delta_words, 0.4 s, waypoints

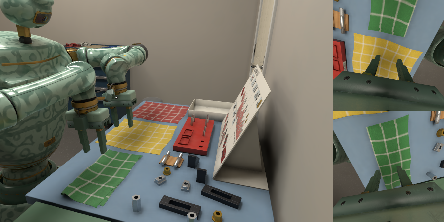R -205 348 594, 10 99 -3, 96 -11 -28, 46. L -151 347 773, 11 99 -5, -95 12 28, 47. Base. Camera 430, 1 36 93, 100 -2 0

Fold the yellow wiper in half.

R right 70 down 6 away 142 tipaway 2 tipleft 6 L right 69 down 6 away 144 tipaway 2 tipleft 6 B500500500
